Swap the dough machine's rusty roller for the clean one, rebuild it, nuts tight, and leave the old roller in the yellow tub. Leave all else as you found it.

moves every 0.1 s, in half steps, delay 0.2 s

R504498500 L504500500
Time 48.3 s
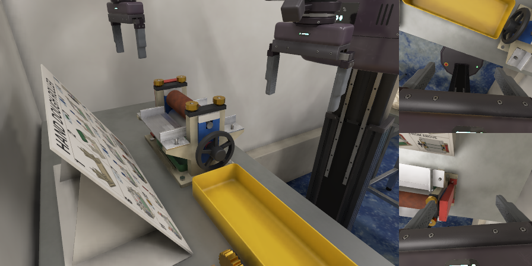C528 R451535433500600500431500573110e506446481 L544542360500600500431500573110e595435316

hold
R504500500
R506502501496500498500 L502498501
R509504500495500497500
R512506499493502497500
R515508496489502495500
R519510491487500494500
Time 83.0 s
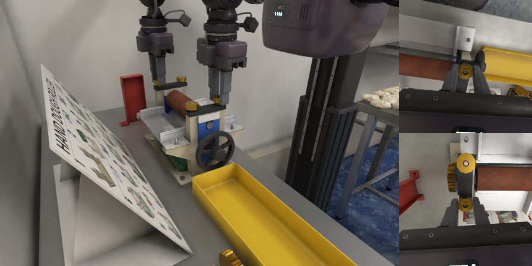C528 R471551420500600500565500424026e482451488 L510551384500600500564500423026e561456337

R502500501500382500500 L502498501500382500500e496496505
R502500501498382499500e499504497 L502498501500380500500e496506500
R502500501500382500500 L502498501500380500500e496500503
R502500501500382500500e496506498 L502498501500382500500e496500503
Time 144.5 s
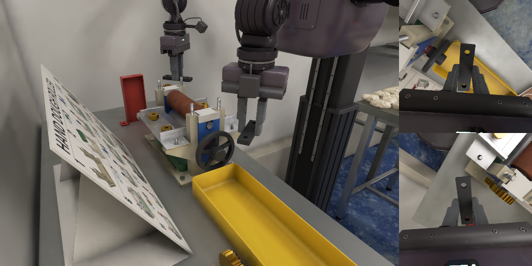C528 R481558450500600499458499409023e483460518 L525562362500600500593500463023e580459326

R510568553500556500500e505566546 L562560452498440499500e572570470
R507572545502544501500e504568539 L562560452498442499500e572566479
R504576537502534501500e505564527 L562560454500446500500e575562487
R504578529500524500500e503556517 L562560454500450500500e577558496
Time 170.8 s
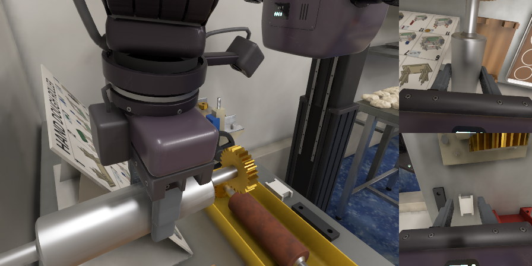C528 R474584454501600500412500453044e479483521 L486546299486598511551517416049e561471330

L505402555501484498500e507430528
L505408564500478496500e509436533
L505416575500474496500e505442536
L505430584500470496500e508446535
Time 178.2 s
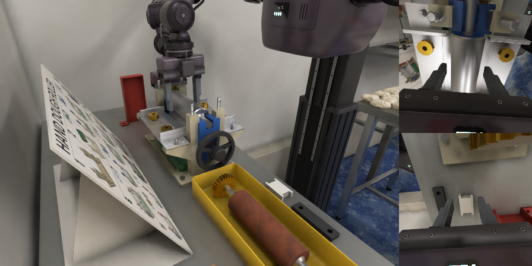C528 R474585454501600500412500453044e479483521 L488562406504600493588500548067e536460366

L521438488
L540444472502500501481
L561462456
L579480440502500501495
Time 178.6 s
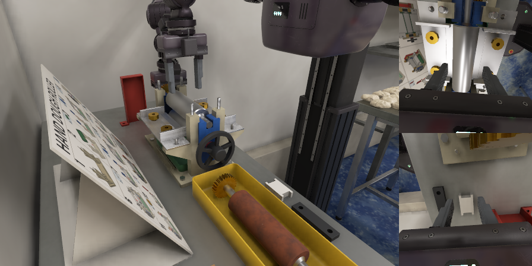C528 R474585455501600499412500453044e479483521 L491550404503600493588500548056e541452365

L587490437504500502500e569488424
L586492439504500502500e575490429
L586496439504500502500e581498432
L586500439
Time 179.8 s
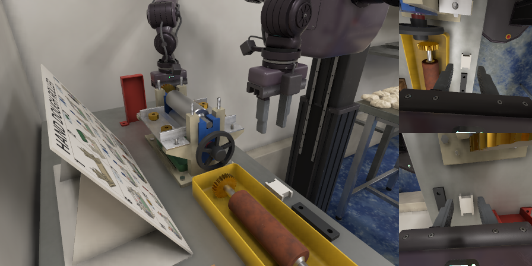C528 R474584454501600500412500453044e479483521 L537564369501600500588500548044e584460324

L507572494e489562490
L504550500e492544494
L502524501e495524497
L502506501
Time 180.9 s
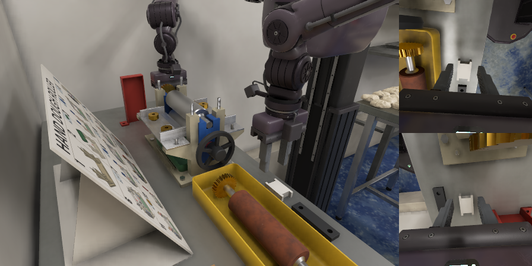C528 R474584454501600500412500453044e479483521 L540584367500600499588500548044e582480319

hold
R502516501 L502514501
R501532503 L502532501
R501540503 L502540501
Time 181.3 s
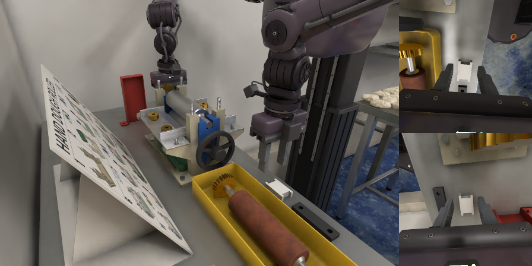C528 R474584454501600500412500453044e479483521 L539584368500600499588500548044e582480319

R500538500 L501540498e491532500
R503530499 L502530501500502500500e498530499
R502518501499500502479 L504518502500502500479e498522499
R504510502 L502510501500500500500
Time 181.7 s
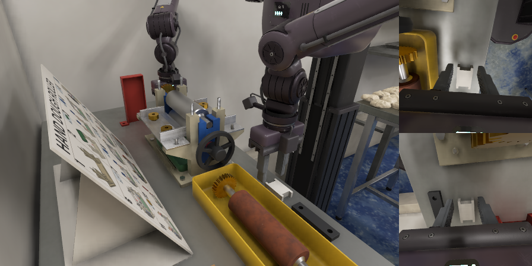C528 R474593455501600500412501453044e477486519 L539592368500600499588500548044e580485319

hold
L502500501
hold
hold
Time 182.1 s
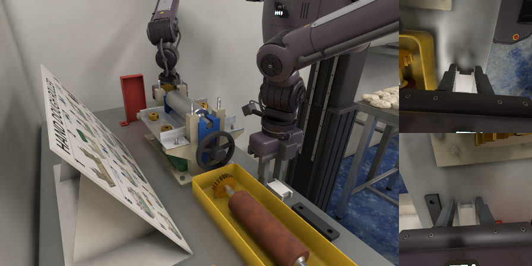C528 R474596455500600499412500453031e477487518 L539595368501600499588500547031e580488319

hold
L502500501502500501490
hold
L502500501500500500500
hold
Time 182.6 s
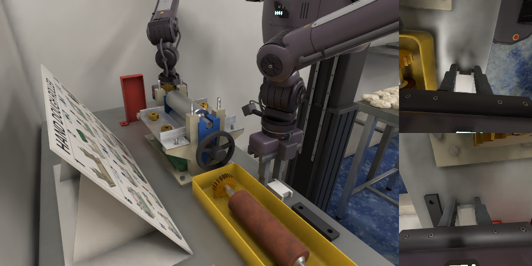C528 R474596455500600499412500453031e477487518 L539595368500600500588500547031e580488319

hold
hold
R502482501 L502484501
R502462501 L502466501
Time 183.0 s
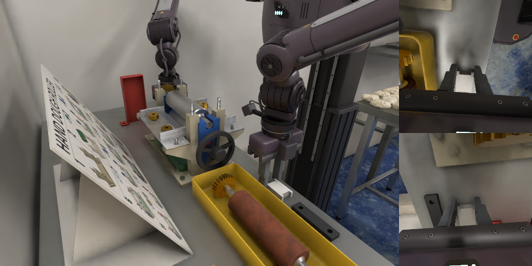C528 R474596455500600499412500453031e477487518 L539595368501600499588500547031e580488319

R503442499502498501500 L501448503500502500500
R505426498502494501500 L498432504500506500500
R507410490500488500500 L488416507500516500500
R509402485501478498500e505458498 L479406512500528500500e491448509
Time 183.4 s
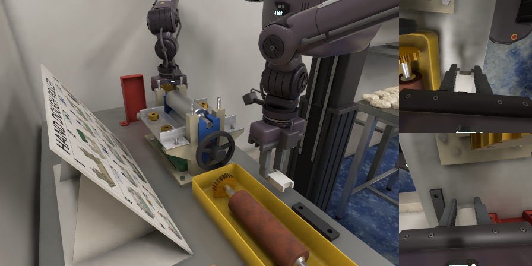C528 R474586454500600500412500452031e478485520 L539587368500600500589500546031e582485319

R512400475501462498500e502440481 L467404518500544500500e475430519
R516402466500446500500e504426469 L458408522500558500500e468424527
R519410456500426500500e504418458 L451414528501574498500e461418537
R523420451500408500500e505430452 L446420530501588498500e460422543
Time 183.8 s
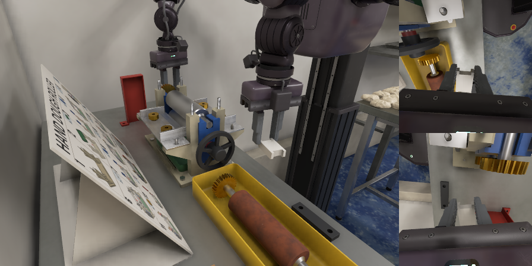C528 R476565450500600499425500433031e480475520 L533567371500600500598500521031e581474320

R524430449500402500500e505446452 L442426530500596500500e461434546
R525440448500400500500e512440446 L441432532500598500500e462448544
R523450447500404500500e516440443 L443440533500594500500e462458544
R522462448500412500500e512456446 L445454532502586501500e463466542
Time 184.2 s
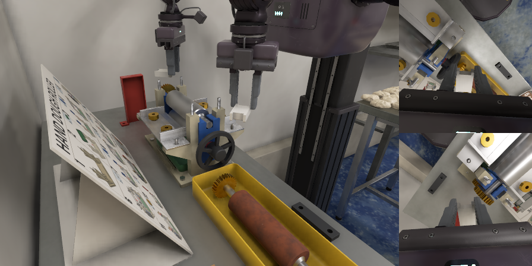C528 R480548439500600500485500401031e481459511 L521550377501600500589499455031e573457329

R520490457498432499500e503480455 L456484523502564501500
R514516469498456499500 L471514515499538502500
R507532486500480500500 L487532509499518502500
R504534497e484526488 L498536504
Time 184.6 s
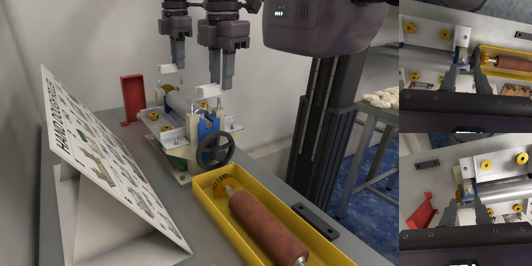C528 R484543429500600500543500410031e484450500 L510543383501600500552499415031e565449338

R504530502 L502530501
R504522502499500502500 L504522500
R504512502 L504512500
hold
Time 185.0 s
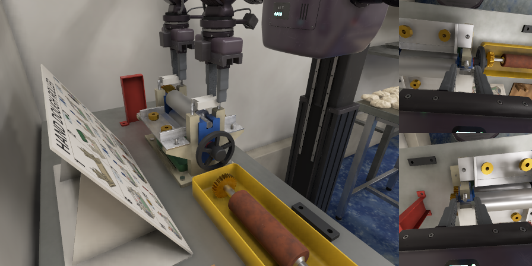C528 R485550427500600500547500412031e481453497 L508550384500600499548499412031e561453339

hold
L502498501
hold
R502500501498502499500 L502500501
R502502501 L503504499502502501500
R502506501500502500500 L503506499
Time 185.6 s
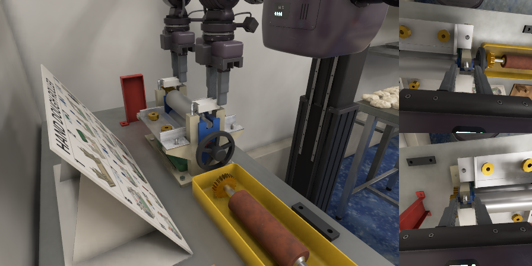C528 R485551427500600500547500412031e481454497 L508551384500600499548499412031e560453339

R503508499 L503508499
R503508499 L502508501
R502508501 L502508501
R502510501 L502508501
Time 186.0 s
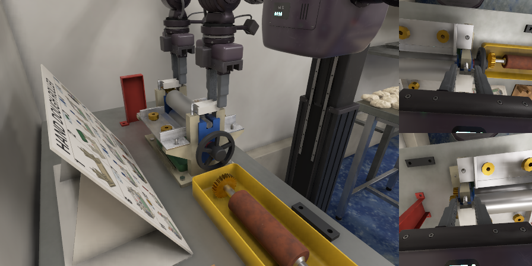C528 R485553427500600500546500411031e480455497 L508553384500600500547500412031e560454338

R502510501 L502508501
R502508501 L502508501
R504508502 L503508499
R504508502 L503508499
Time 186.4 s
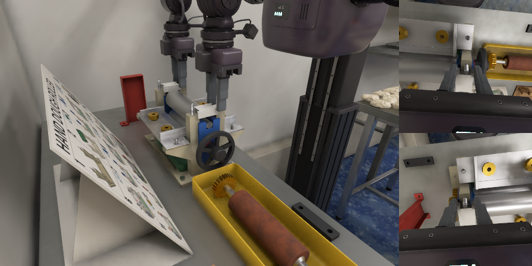C528 R484555427500600500546500411031e480456496 L508555384500600500547500412031e559455338

R502508501 L504508502
hold
hold
L502500501
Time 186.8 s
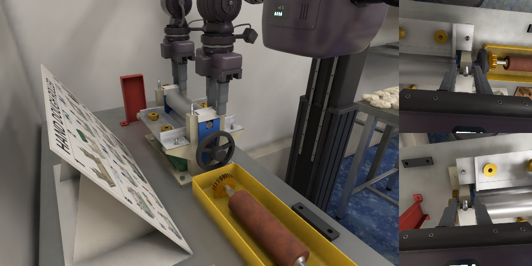C528 R485557427500600500546500411031e479457496 L508557384500600500547500412031e559457338

hold
R502500501500500500513 L502500501500500500513
R502498501 L502498501
hold
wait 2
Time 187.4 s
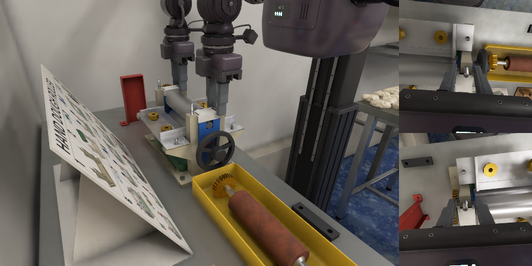C528 R484557427500600500546500411043e479457496 L508557384500600500547500412031e559457338

hold
hold
hold
R503492499 L503482499
R503484499 L504464500
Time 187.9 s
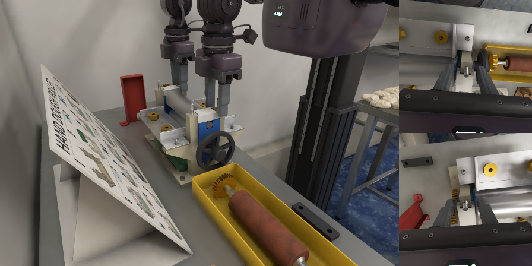C528 R484557427500600500546500411044e479457496 L508557384500600500547500412044e559457338

R504478502 L512452493500494500500
R503474504 L524450482500484500500e532478493
R503462508500506500500 L542466462500466500500e551488475
R503452517500516500497 L561490445500448500497
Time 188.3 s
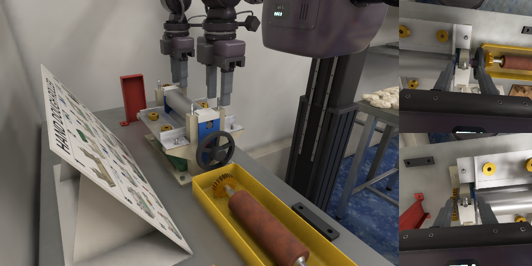C528 R484554428500600500546500411044e480456496 L510549382500600500550500414044e562454337

R503462541500540500500 L570512436500436500500
R501482564500566500500e511508567 L572526432498430499500
R499504577501586498500e509520570 L571532434498426499500
R499522581501594498500e508536568 L568532439500426500500
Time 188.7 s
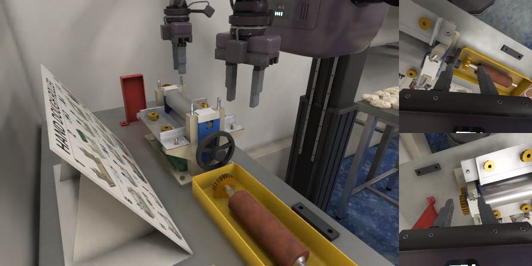C528 R485546434500600499525499403041e482454504 L523548370500600500581500441044e577455329

R501538582502596501500e509544570 L568536439500426500500
R501548578502596501500e512548570 L566542438498428499500
R502560572501588498500e513552557 L566548440499434497500
R501572564501574498500e512552550 L561556445500440500500
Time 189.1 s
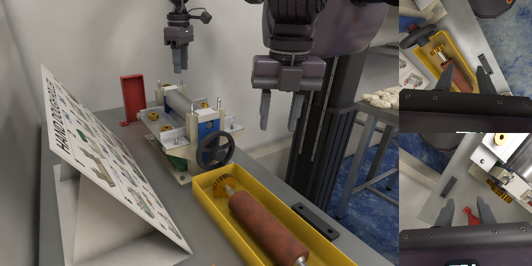C528 R484552452500600499456499410041e484461521 L537556356499600500600501494041e596465320

R501584554502556501500e506548534 L554566450498450499500
R500590542502540501500 L547574456498460499500e551556500
R501592527500526500500e496552509 L536580466500472500500e535556501
R501588516499514502500e494560504 L524580478500482500500e514544498
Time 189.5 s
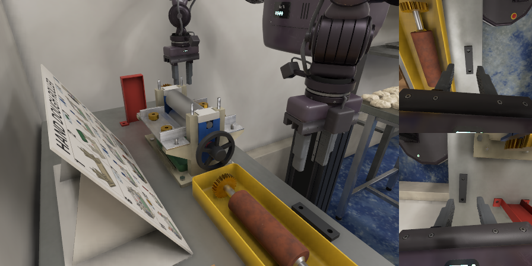C528 R484569464501600500417500444041e487473533 L550570344500600500593500536041e613477318

R502570510499506502500e494550499 L514564489498490499500e497526496
R500546504500502500500e495534497 L506544496e491516496
R501522503 L503522499
L502506501499500502500
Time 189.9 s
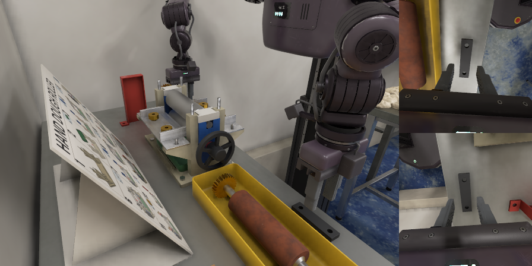C528 R484586468501600500412500452041e486484534 L554586340501600500588499548041e618487318

R502498501
hold
R500500500 L502500501
R499512502 L501512503
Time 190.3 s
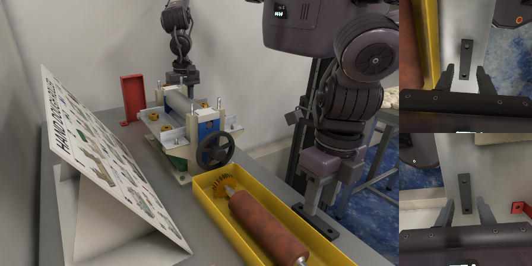C528 R484588468501600500412500452041e486486534 L555588339500600500588500548041e618488318

R501526503 L501524503
R502532501e493506492 L501532503e486512498
R502530501e495522496 L502532501
R502524501 L502524501
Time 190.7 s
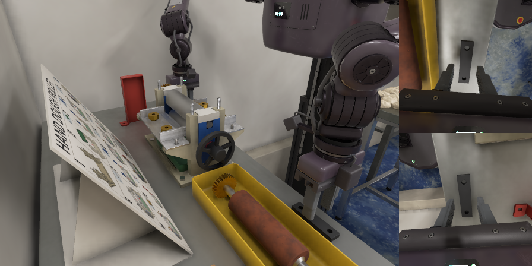C528 R484592468501600500412501452041e485487533 L555592340500600500588500548041e617488318

R502516501499502502475 L502514501500500500475
R502506501 L502506501
R501504503500500500500 L502504501
hold
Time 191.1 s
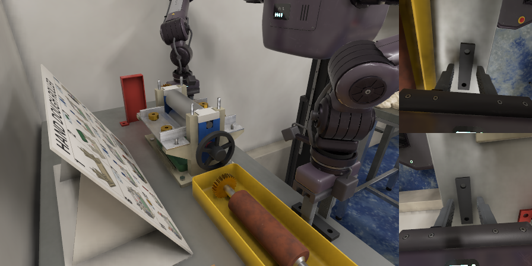C528 R484597468500600500412500453041e485491532 L555597340501600500588500548041e615491318

hold
R502498501
hold
hold
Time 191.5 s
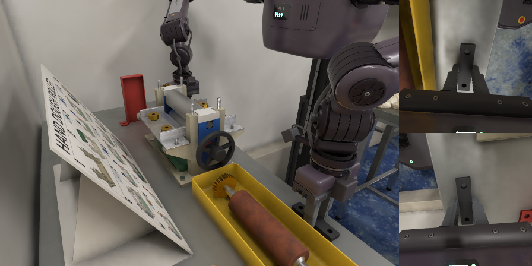C528 R484597468500600500412500453023e485491532 L555597340501600500588500548023e615491317

L501498503500500500490
R502498501500500500490
L502498501
hold
R502496501 L502496501
R502484501 L502484501
R502470501 L501470503
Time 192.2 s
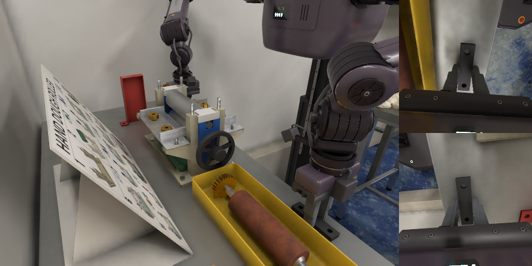C528 R484597468500600500412500453023e485491532 L554597340501600500588499548023e615491317

R502456501500498500500 L492454507499506502500
R502444496500496500500 L482442516500512500500e485482499
R499432488500490500500 L464434530500526500500e459476494
R498424481500482500500 L449434542500540500500e435472492
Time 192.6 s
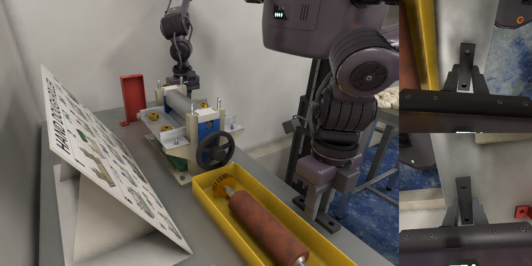C528 R484591468500600500412500452023e486489534 L554591340500600500589500546023e617490318

R497420470500472500500 L439438549500550500500e421470494
R495422460500464500500e480460466 L436440552500554500500e414464499
R496426452500452500500e478438452 L436440552500558500500e408448508
R496430447500442500500e481428442 L438442553500562500500e410434517
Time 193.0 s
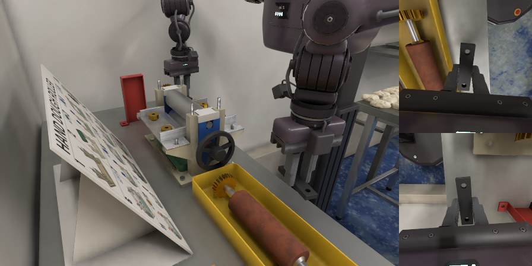C528 R483575463500600499419500441023e486483533 L543577348500600500598500520023e605484316

R494434442500434500500e486426436 L439442551500564500500e417432527
R494438438500428500500e490436436 L439440551500564500500e422432534
R493442435499422502500e490448436 L437440550502562501500e431434543
R494444433499420502500e498446433 L437442550502560501500e435444545
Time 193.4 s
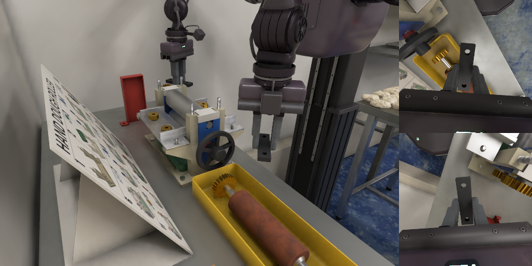C528 R482560451500600500451500413023e482469522 L529564360500600499596500473023e585471320

R495448431500422500500e506440430 L439442551500558500500
R495452431500426500500e508450431 L439442551500556500500
R494468438498436499500e503470437 L442452548502550501500
R494486446498450499500 L448466544502542501500
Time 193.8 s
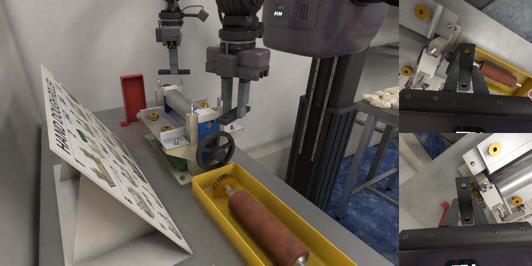C528 R480548436500600500509500400023e482456507 L514551371500600499574499433023e571458330

R497508468500470500500 L463492531500526500500
R501520485499486502500 L481512517499514502500
R503514495 L495514506
hold
